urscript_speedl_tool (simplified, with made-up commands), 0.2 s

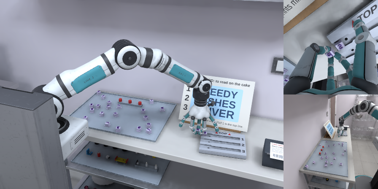R 264 818 1224, 0 100 0, -25 0 -97, 18, tips 0 -17 146, 90 -29 145, 9 14 146, -10 14 146, -89 -29 145. Base. Camera 860, -1 45 89, 100 2 0

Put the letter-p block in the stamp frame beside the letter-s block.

speedl(in_tool([0.000, 0.000, 0.000, 0.00, 0.00, 0.00]), a=5)
rq_move(250)
set_thumb([0.000, 0.000, 0.000])
set_index([0.000, 0.000, 0.000])
set_middle([0.000, 0.000, 0.000])
set_ring([0.000, 0.000, 0.000])
set_little([0.000, 0.000, 0.000])
set_base([0.000, 0.000, 0.00])
